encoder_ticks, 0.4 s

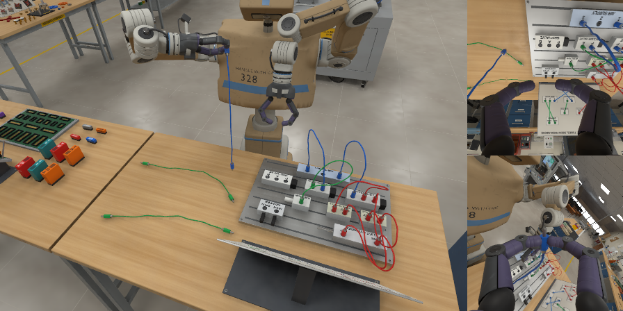R joints 111 33 -65 70 -67 74 114, 354 -88 529, -41 89 -20, 64 44 63, 6, tips 0 -13 129, 0 10 130. L joints 144 4 -111 107 -60 28 100, 379 71 276, 29 -2 -96, 9 100 0, 30, tips 0 23 130, 0 -23 131. Torso joints 474. Base. Camera 1178 94 871, -72 -16 -68, -18 98 -4
3312,2420,1313,2844,1282,2887,3341,6,0,-13,129,0,10,130,3683,2093,784,3267,1361,2366,3181,30,0,23,130,0,-23,131,474,0,0,2048

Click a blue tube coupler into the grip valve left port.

3312,2420,1312,2842,1282,2887,3341,0,0,1,119,0,-13,113,3629,2109,823,3364,1464,2238,3016,30,0,23,130,0,-23,131,474,0,0,2048
